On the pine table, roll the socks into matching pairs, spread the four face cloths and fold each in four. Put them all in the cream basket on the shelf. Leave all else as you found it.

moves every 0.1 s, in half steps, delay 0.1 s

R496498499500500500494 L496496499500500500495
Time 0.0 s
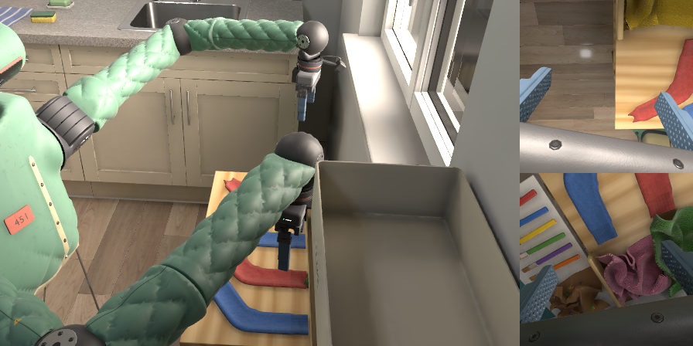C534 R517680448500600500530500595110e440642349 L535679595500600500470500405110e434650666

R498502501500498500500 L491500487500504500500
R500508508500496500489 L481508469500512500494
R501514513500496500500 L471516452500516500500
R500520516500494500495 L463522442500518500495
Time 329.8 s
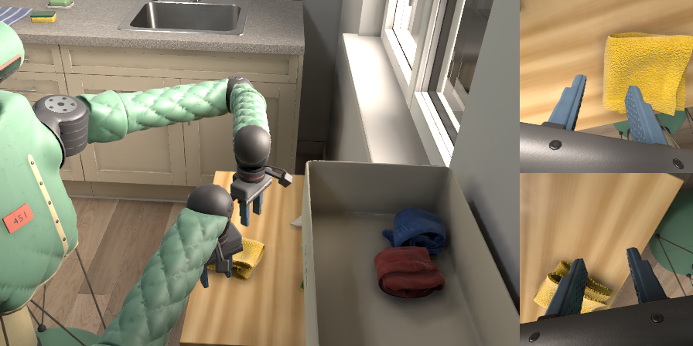C534 R478707452502599512412508453043e428665331 L496708505501600503446503416042e482681626

R494490476499524506500e488492489 L466508455500482498500e528494460
R495492480501516504500 L467514459502486499500
R496492483501512502500 L467522459502488499500e525508455
R495496486502512500500 L469530459502488499500e524490459
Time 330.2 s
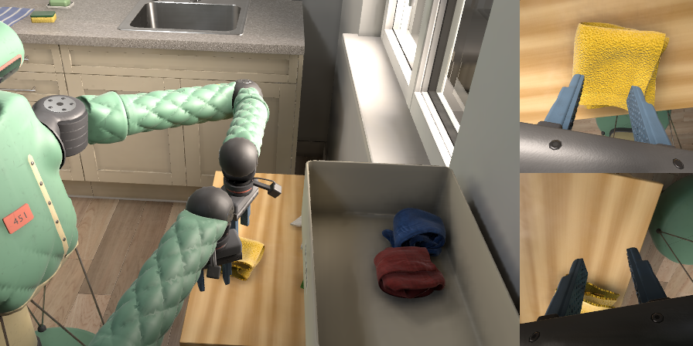C534 R477706447500599511406504467043e424662328 L489711496502600505457505410046e488679617

R495494488502512500500 L470530462500488498500e522488462
R495496488504512501500 L472530464500488498500
R497494489504512501500 L478524472502488500500
R498496493502510500500 L484520480502490500500
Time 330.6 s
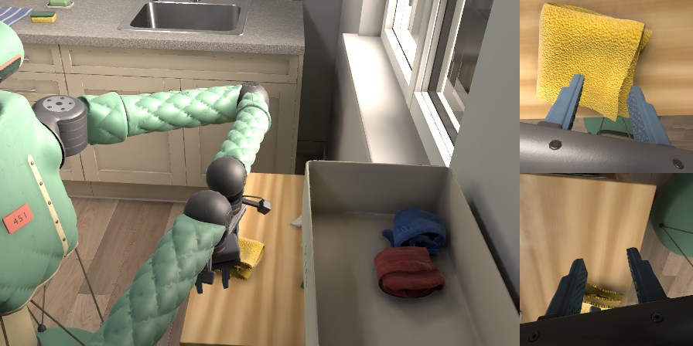C534 R477705445500599513403504476043e421662326 L483718488502600506465507406046e492678609

R497496497 L490520489
R498498500500502500500 L493522496
L496524499
L498524500
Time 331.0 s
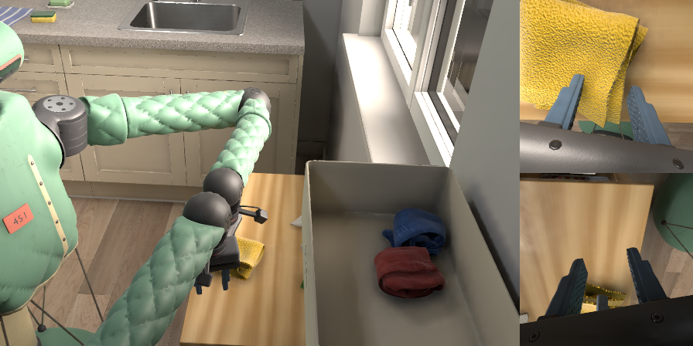C534 R477705444501599514402504480043e420663325 L482723486502600507468507405046e493681606

L498518500
L498512500
L498508500
L500504500500498498486
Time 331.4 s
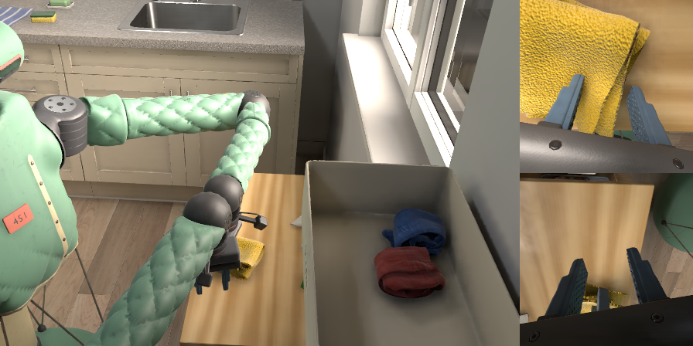C534 R477705444501599514402503480043e420663325 L482727486502600507468507405046e493683606

L499502504
L501500506500500500473
L501498506
L501498506500500500491
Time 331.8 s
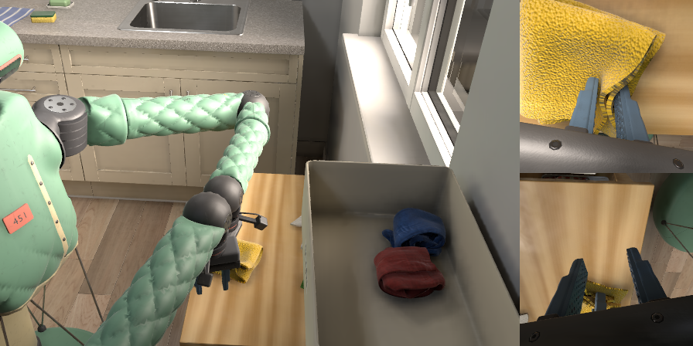C534 R477705444501599514402503480043e420663325 L482728487502600507469507405018e493684607

L500500508500500500491
L500500508500500500494
L501500506500500500495
L501500506
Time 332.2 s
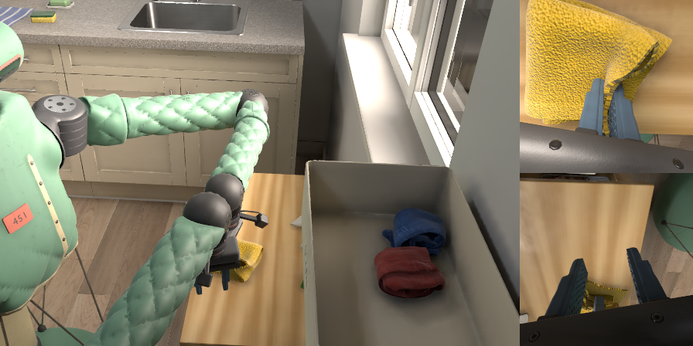C534 R477705444501599514402504480043e420663325 L483727488502600507469507405007e492683609

hold
hold
hold
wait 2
L501490506
